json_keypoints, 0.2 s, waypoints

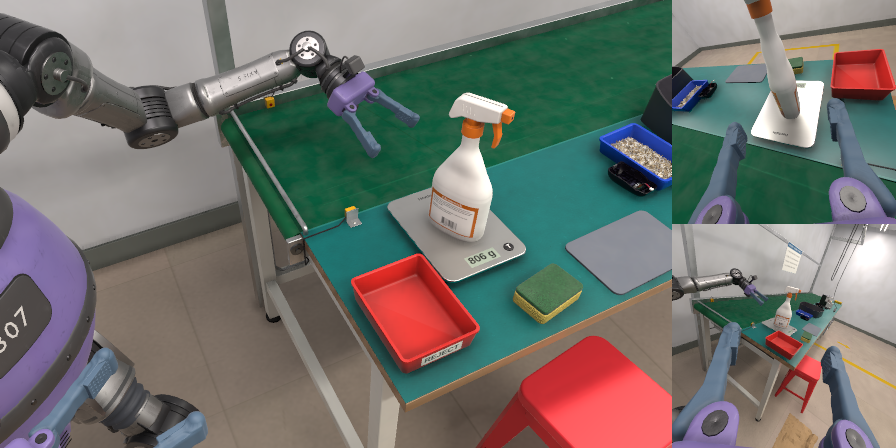R 404 -53 298, 25 96 -7, 97 -25 1, 100. L 461 586 155, 85 -33 -42, -36 -93 0, 100. Camera 655 -241 766, -25 67 -70, 94 33 -2
{"right": {"points": [372.9, -168.8, 306.0, 345.5, -37.8, 296.7, 461.5, -68.3, 298.5]}, "left": {"points": [358.7, 625.6, 205.3, 439.0, 530.5, 155.5, 482.1, 642.1, 155.4]}}

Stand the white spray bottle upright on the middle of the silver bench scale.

{"right": {"points": [373.0, -168.7, 305.9, 345.6, -37.7, 296.6, 461.6, -68.3, 298.4]}, "left": {"points": [355.2, 627.7, 210.2, 434.7, 532.0, 159.8, 478.5, 643.8, 159.7]}}
